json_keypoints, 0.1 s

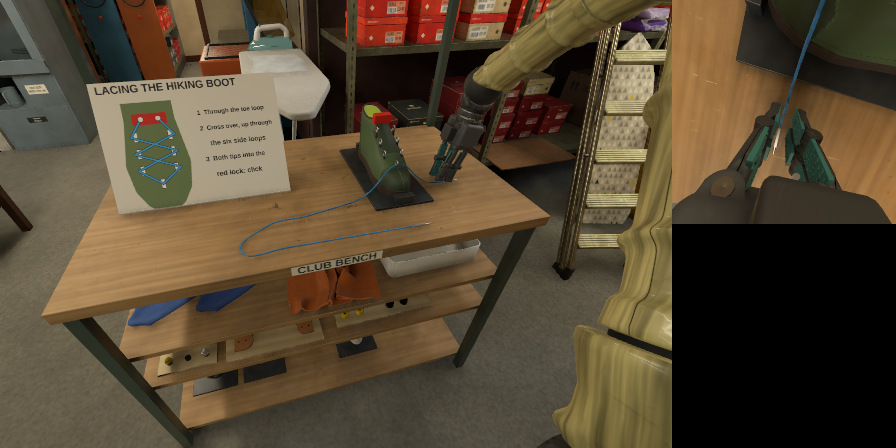R 731 -575 33, 3 23 -97, 99 -10 0, 18. Camera 130 -32 470, 72 -28 -63, -36 -93 0
{"arm": {"points": [727.6, -602.9, 149.3, 711.8, -572.9, 32.7, 749.6, -576.9, 32.7]}}

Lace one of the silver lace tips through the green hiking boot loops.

{"arm": {"points": [727.5, -604.6, 148.8, 711.8, -571.4, 32.9, 749.6, -575.3, 33.0]}}
